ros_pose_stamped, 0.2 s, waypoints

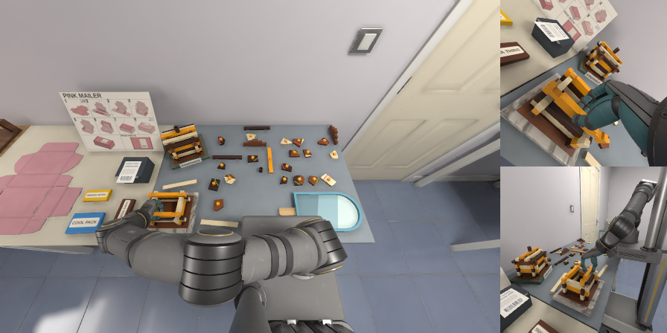R 186 502 126, 0 0 -100, 100 2 0, 10, tips 12 28 104, 18 50 105, 3 51 106. Base. Head 0 58. Camera 7 160 744, 53 0 -85, 0 -100 0
pose: {position: {x: 0.1858, y: 0.5020, z: 0.1255}, orientation: {x: -0.700, y: -0.714, z: -0.002, w: 0.000}}
gripper: {position: 0.0098}
thumb: {thumb_x: 0.0121, thumb_y: 0.0280, thumb_z: 0.1044}
index: {index_x: 0.0177, index_y: 0.0502, index_z: 0.1051}
middle: {middle_x: 0.0032, middle_y: 0.0505, middle_z: 0.1057}
base: {forward: 0.0000, left: 0.0000, turn_left: 0.000}
head: {pan: 0.000, tilt: 1.014}

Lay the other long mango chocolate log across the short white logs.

pose: {position: {x: 0.1850, y: 0.5037, z: 0.1187}, orientation: {x: -0.706, y: -0.708, z: 0.005, w: -0.014}}
gripper: {position: 0.0000}
thumb: {thumb_x: 0.0118, thumb_y: 0.0362, thumb_z: 0.1024}
index: {index_x: 0.0170, index_y: 0.0457, index_z: 0.1042}
middle: {middle_x: 0.0034, middle_y: 0.0469, middle_z: 0.1044}
base: {forward: 0.0001, left: 0.0000, turn_left: 0.000}
head: {pan: -0.002, tilt: 1.008}
